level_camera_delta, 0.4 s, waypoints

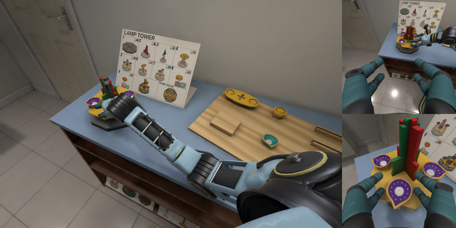R -240 448 493, -46 57 67, 83 1 56, 64, tips 19 -40 131, 19 40 131, -19 41 131, -19 -40 131. L -445 257 213, 22 57 79, 96 1 -27, 64, tips 19 40 131, 19 -40 131, -19 -40 131, -19 40 131. Base. Head -34 45. Camera 1352, 0 71 71, 100 0 0

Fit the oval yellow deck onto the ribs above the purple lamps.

R528469507500498499528t500482499i500518500m500518500r500482500 L500500500500500500499t500500500i500500500m500500500r500500500
